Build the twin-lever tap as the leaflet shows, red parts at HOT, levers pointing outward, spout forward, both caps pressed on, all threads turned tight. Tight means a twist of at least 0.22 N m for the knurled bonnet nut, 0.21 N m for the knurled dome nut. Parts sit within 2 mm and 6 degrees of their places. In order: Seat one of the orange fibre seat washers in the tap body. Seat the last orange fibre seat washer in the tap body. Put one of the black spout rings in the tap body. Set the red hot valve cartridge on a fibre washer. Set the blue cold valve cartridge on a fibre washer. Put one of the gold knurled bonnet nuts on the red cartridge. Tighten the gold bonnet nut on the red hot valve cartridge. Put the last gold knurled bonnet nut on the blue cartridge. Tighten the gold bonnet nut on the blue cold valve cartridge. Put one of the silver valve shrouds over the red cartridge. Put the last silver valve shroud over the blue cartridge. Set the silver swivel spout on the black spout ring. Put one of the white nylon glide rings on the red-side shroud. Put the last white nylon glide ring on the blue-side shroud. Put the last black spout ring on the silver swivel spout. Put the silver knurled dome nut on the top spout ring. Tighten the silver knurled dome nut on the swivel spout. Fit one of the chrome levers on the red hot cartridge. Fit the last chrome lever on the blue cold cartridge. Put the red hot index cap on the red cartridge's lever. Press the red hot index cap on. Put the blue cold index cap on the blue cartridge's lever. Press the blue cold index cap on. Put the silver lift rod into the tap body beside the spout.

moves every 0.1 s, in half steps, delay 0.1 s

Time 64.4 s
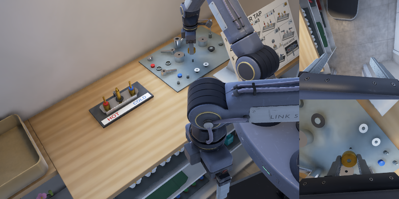C545 R517722544500600501494501400039e535608492 L512650332500600500536500407110e590587324

R418462439499480501500
R418464439499480501500
R419468440500480500500
R415470439500480500500
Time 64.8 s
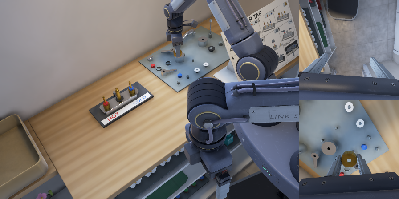C545 R499715532500600500509500400039e533603484 L512650332500600500536500407110e590587324

R413472438500480500500
R416474437500480500500
R415476436499480501500
R415480436499480501500
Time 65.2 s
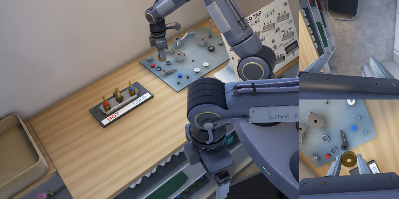C545 R480709518500600500524500403039e528603479 L512650332500600500536500407110e590587324

R415484436500480500500
R412484436500480500500
R412488436500480500500
R413490437500480503500
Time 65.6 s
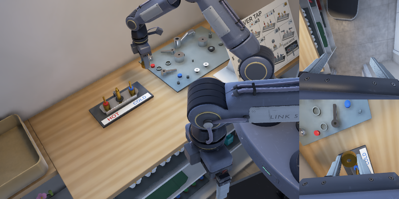C545 R461707505501600500538500408039e520606475 L512650332500600500536500407110e590587324

R416492437500480503500
R416494437500480500500
R415500436500480500500
R415504436499480501500
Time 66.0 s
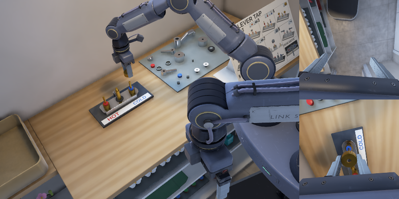C545 R440707489501600500553499415039e509614470 L512650332500600500536500407110e590587324

R416508437500480503500
R419512440501480501500
R426518444500482500500
R441522458500486500500
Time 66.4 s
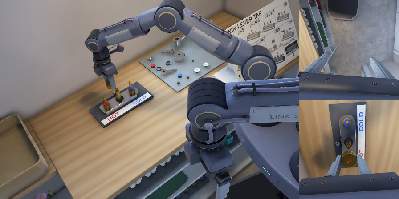C545 R422710477501600500564499424039e497628464 L512650332500600500536500407110e590587324

R459524470500488503500
R478522482500492503500
R493512490
R500502497
